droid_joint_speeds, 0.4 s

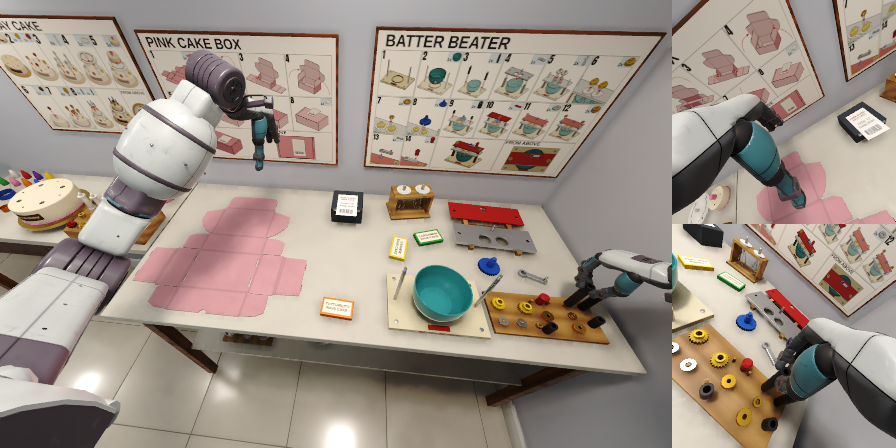R joints -4 57 16 96 71 -60 -22, 534 -625 127, 1 -1 -100, 96 27 0, 10, tips 22 44 153, 34 74 154, 9 75 154. L joints 53 39 -26 103 39 -92 28, 743 286 348, 0 0 -100, -100 0 0, 119, tips 21 13 152, 30 -130 154, 6 -130 154. Torso joints 569. Base. Camera 105 9 749, 68 8 -73, 12 -99 0

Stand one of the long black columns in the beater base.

[0.00, 0.18, 0.16, 0.26, 0.22, -0.25, 0.05, 1.00, 0.000, 0.000, 0.000, 0.000, 0.000, 0.000, 0.000, 0.000, 0.000, 0.00, 0.00, 0.00, 0.00, 0.00, 0.00, 0.00, 0.00, 0.000, 0.000, 0.000, 0.000, 0.000, 0.000, 0.000, 0.000, 0.000, 0.000, 0.000, 0.000, 0.000]
